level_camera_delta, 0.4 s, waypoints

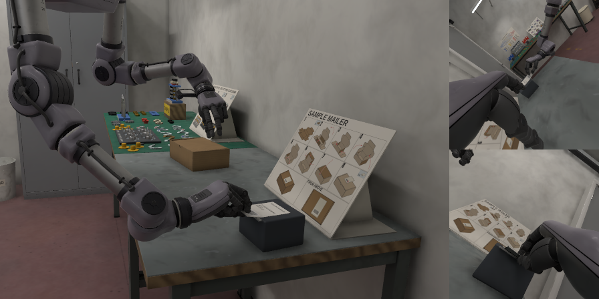R 49 337 844, 77 54 35, 49 -84 23, 0, tips 15 43 123, 21 55 125, 5 55 125, -12 41 57, -27 38 54. L -31 226 1191, 22 95 -21, -21 26 94, 96, tips 15 12 123, 26 -104 125, 5 -106 126, -11 -40 66, -27 -37 59. Base. Camera 420, 1 23 97, 100 -3 0

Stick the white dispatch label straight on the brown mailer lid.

R476478489500500502500t501509496i499494497m500494497r500501499l500501498 L498500499500500500499t500500500i501498500m500501500r500500500l500500500 B500500500
